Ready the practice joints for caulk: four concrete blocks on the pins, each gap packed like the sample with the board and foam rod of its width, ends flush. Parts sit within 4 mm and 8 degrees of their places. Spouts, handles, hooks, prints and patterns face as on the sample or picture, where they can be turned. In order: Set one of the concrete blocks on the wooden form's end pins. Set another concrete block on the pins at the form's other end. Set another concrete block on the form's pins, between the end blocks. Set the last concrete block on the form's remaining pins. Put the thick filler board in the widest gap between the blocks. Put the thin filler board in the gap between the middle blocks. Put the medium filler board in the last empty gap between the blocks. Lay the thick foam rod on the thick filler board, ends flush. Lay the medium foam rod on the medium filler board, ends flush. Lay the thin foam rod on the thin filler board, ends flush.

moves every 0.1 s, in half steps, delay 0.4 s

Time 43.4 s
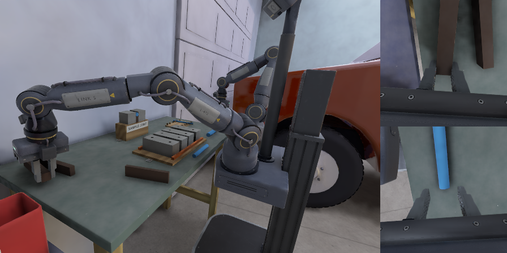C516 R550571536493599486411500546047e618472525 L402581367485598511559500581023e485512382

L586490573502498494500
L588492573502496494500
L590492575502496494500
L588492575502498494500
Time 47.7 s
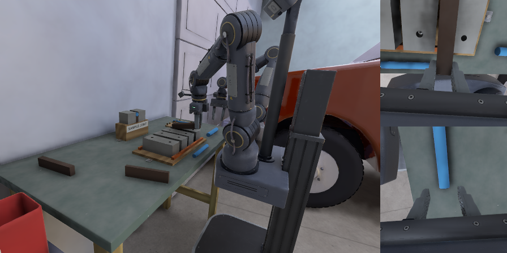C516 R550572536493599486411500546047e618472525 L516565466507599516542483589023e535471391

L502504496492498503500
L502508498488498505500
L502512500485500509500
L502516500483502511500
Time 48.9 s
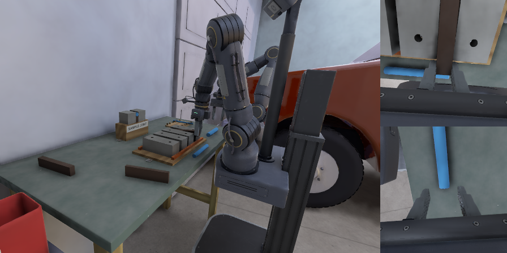C516 R550572536493599486411500546047e618472525 L516576466495600502545501589023e525472401

hold
hold
hold
hold
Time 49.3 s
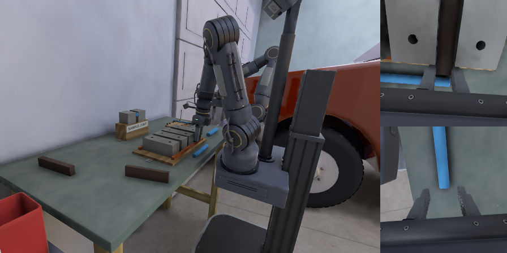C516 R550571536493599486411500546047e618472525 L516582466492600504545500589023e523473404

hold
hold
L506500496
L511500493500500496500
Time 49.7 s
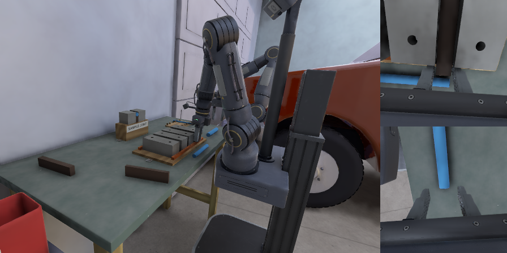C516 R550572536493599486411500546047e618472525 L516582466492600504545500589029e523473404

L517500491498500494500
L519500490495500492500
L519502488495500492500
L517502487495500492500
L507500481
L492498481500500498500
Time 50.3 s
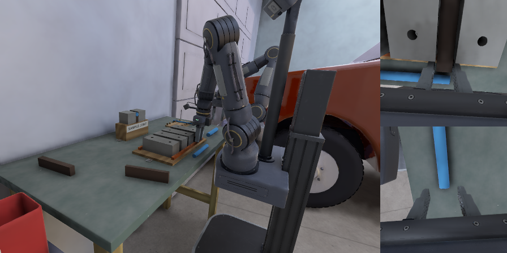C516 R550572536493599486411500546047e618472525 L518582465494600503545500589029e523473403

L481500491
L476500504
L477500510
L481500510
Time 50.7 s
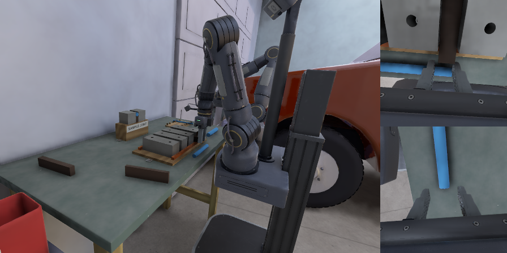C516 R550572536493599486411500546047e618472525 L521582462499600500545501589029e523473403

L488500505
L494498502
L498498500
L498498500
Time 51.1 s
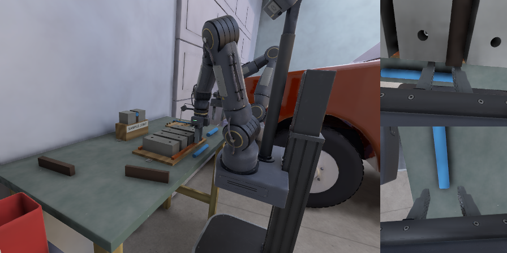C516 R550572536493599486411500546047e618472525 L516582462500600500545500589029e522473402

L498500500
L498500500
hold
hold
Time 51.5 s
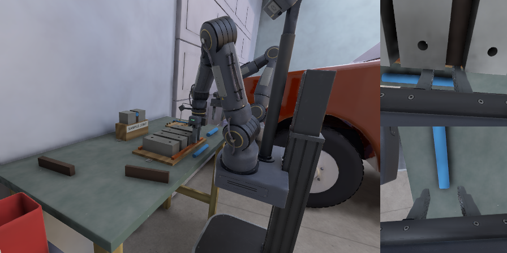C516 R550572536493599486411500546047e618472525 L514582463500600500545500589029e521473403

L502486498
L504470498
L510446495
L509426491500500500505
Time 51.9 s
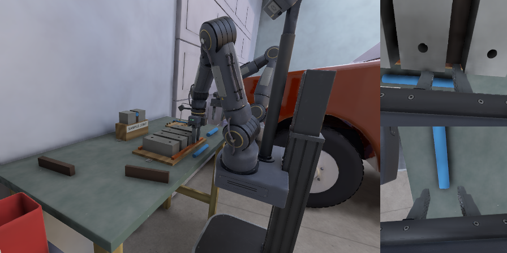C516 R550572536493599486411500546047e618472525 L514582463500600500545500589029e521473403

L504422470500498500500
L494430444500496502500
L480462419500494502500
L470492404502490502500
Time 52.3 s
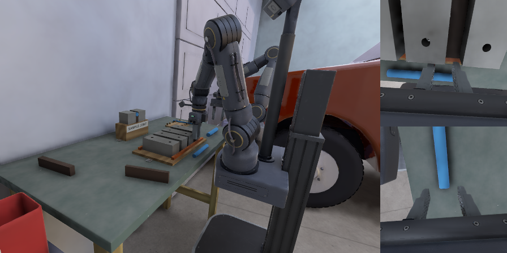C516 R550572536493599486411500546047e618472525 L515576463500600500545500589029e525472399

L466506398500490502500
L466506398500490504500
L464506397500490504500
L464508397500490504500
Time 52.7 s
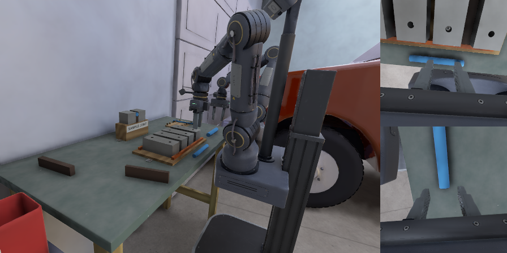C516 R550571536493599486411500546047e618472525 L513562452498600500542500591034e541472386

L464508399498490504500
L464508397498490504500
L464506397500490504500
L464506399500490504500
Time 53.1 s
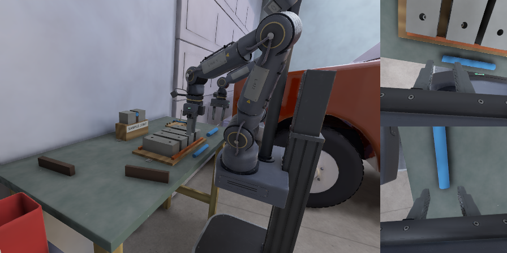C516 R550571536493599486411500546047e618472525 L505564430497600502535499594034e558474378

L462508397498490504500
L462508399498490504500
L467514406498492504500
L472520422498492504500
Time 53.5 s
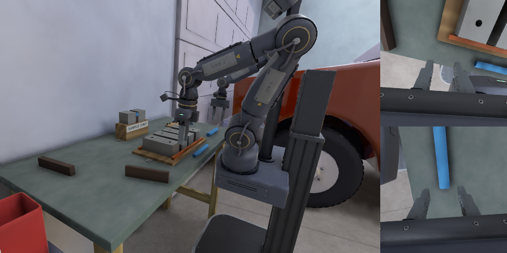C516 R550571536493599486411500546047e618472525 L498565408494600503528499596034e567475379

L482526451
L492526481
L498516496
hold
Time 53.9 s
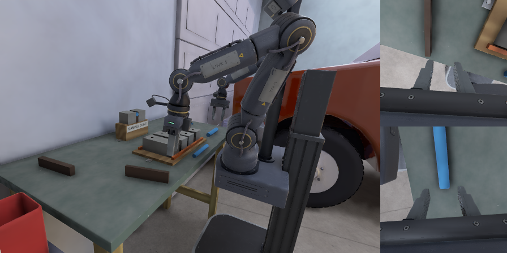C516 R550571536493599486411500546047e618472525 L490567387492600503522499598034e565473381

hold
hold
hold
L502508502
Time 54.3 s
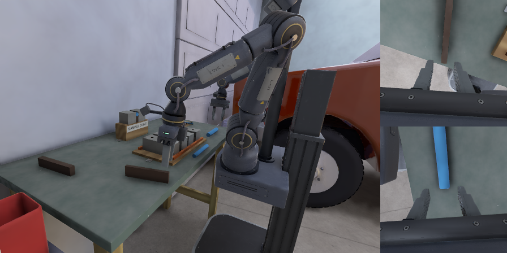C516 R550571536493599486411500546047e618472525 L488572380490600502520500598034e560472383

L502516502
L502522502
L500526500
L500532500
L502536500
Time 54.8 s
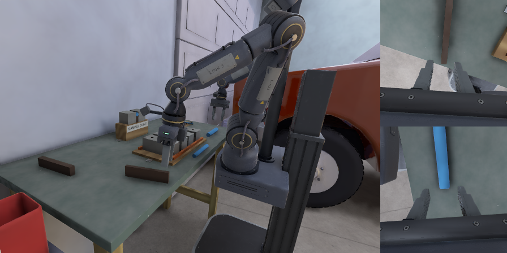C516 R550571536493599486411500546047e618472525 L488573381490600502520500598034e559472383

L502538500
L500536500
L500530500
L500522500500500500474
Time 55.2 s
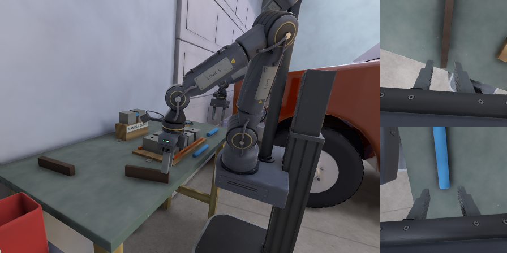C516 R550571536493599486411500546047e618472525 L488579381490600502520500598034e554472384

L502512500
L502504500
hold
hold
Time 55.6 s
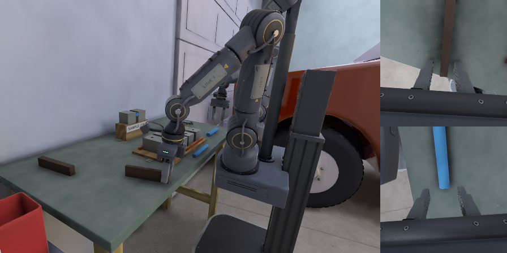C516 R550571536493599486411500546047e618472525 L488587381490600502519500598034e547471385

hold
hold
L500500500500500500496
L500500500500500500504
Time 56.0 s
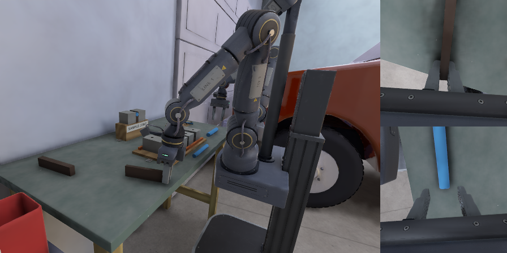C516 R550571536493599486411500546047e618472525 L488588381490600502520500598011e545471386

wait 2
L502488500
L502472500
L502446500
L502426504
L506416520502502498500
L511418539502504496500
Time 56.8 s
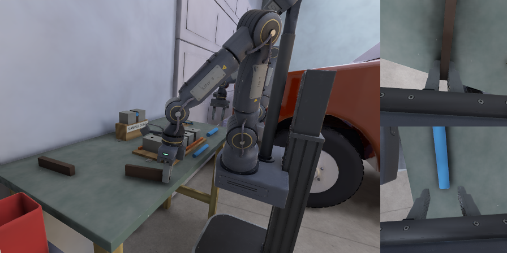C516 R550571536493599486411500546047e618472525 L488587381491600502519500598011e546471385

L519442567504508494500
L527468590505510492500
L530484602505512492500
L530488602507512491500
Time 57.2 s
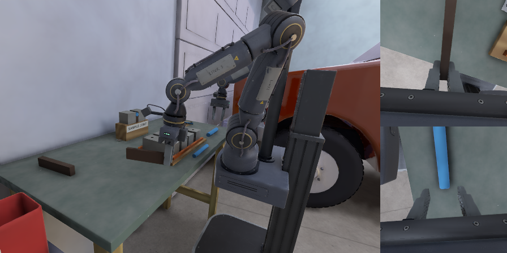C516 R550571536493599486411500546047e618472525 L489571384491600502520499598011e559472383

L530488604507512489500
L530488602507510489500
L530488604505510490500
L530486604505512490500
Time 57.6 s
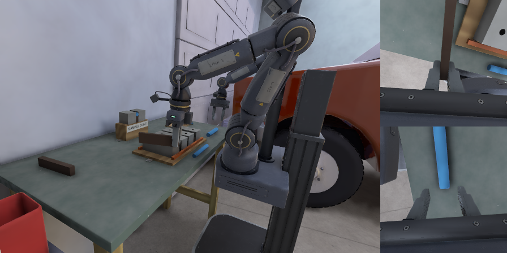C516 R550571536493599486411500546047e618472525 L494564403497600505528496596011e565474380

L530486604507512489500
L530488602507510489500
L527496592505510492500
L522506578503508492500
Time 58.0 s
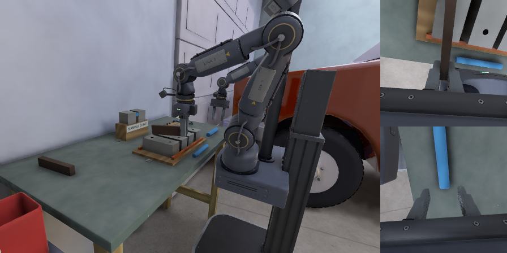C516 R550571536493599486411500546047e618472525 L501561425505600508535490593011e559474379

L514516549504504494500
L506522522
L502516504
hold
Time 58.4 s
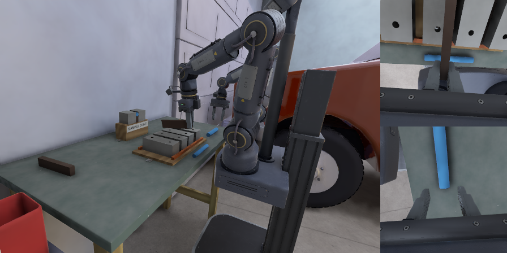C516 R550571536493599486411500546047e618472525 L507559445512599511541485590011e547472382

hold
hold
L502504498
L502510498
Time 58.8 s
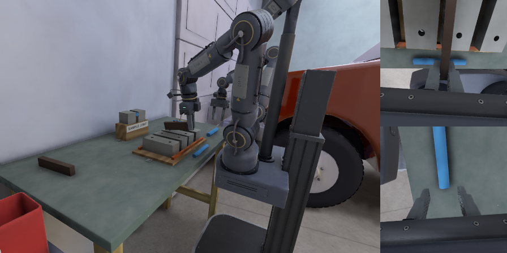C516 R550571536493599486411500546047e618472525 L508563450515598512542483589011e541472386

L500514498
L500512498
L500508496
L500504494
L500504494
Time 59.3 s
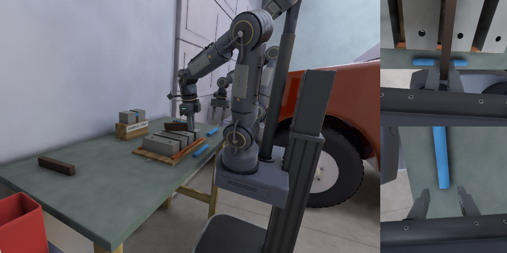C516 R550571536493599486411500546047e618472525 L508564449515598512542483589011e541472386

L500502494
L500502496496500502500
L500502498494500504500
L500506500489500507500
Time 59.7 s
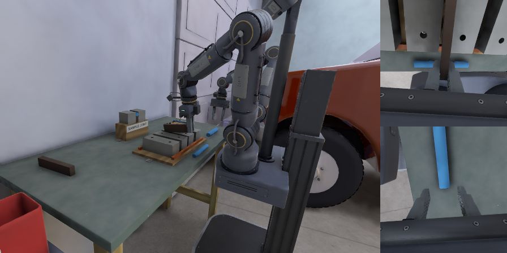C516 R550571536493599486411500546047e618472525 L507566449514598512542483589011e541472386

L502510500485502507500
L502518502483502509500
L504526502487502511500
L504540502493502511500
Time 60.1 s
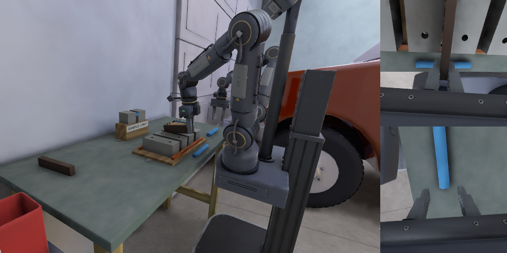C516 R550571536493599486411500546047e618472525 L507567448513599509543486589011e540472387

L504550500501502508500
L504550498505502508500
L504540498505500508500
L502522500
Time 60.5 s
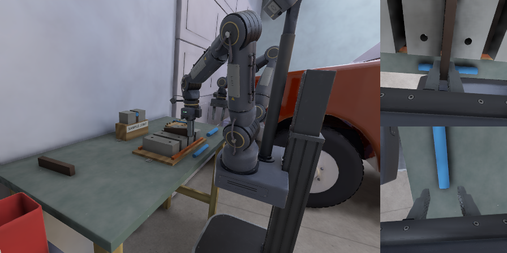C516 R550572536493599486411500546047e618472525 L508572449505600498545500589011e535472390

L502508500502500502510
L500502498500500500506
L500500498500500500500
hold
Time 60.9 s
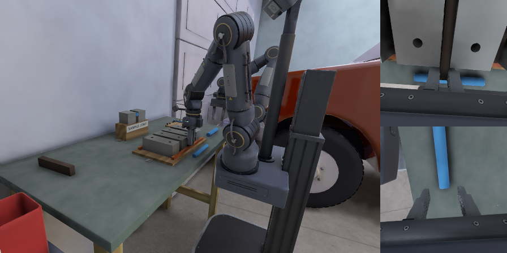C516 R550571536493599486411500546047e618472525 L508582449500600500545500589011e531472394

hold
hold
hold
hold
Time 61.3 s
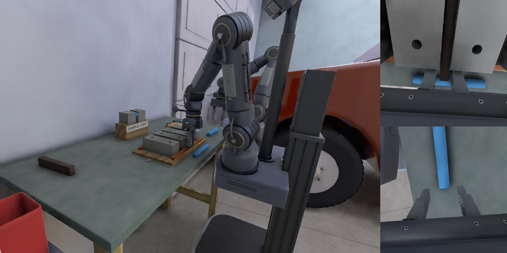C516 R550572536493599486411500546047e618472525 L508582449500600500545500589021e530472394

L510500495
L519500490
L525500486
L525500484
L511500481
L494500480
